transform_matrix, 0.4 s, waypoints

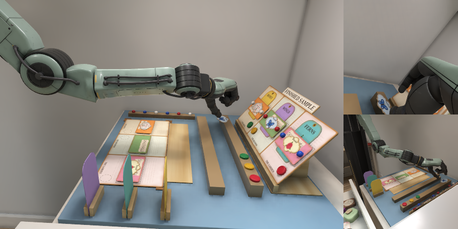R 856 -14 104, 46 23 -86, 77 39 51, 20, tips 19 29 149, 20 84 150, 8 52 89, -14 49 80. Camera 440 -684 378, 30 88 -37, 95 -31 4
matrix: -0.450 0.766 0.459 0.856 0.893 0.387 0.229 -0.014 -0.002 0.513 -0.858 0.104; gripper: 0.020; thumb: 0.019 0.029 0.149; index: 0.020 0.084 0.150; middle: 0.008 0.052 0.089; ring: -0.014 0.049 0.080

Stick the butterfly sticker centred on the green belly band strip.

matrix: -0.449 0.766 0.459 0.857 0.894 0.388 0.226 -0.014 -0.005 0.512 -0.859 0.087; gripper: 0.021; thumb: 0.020 0.030 0.149; middle: 0.008 0.052 0.090
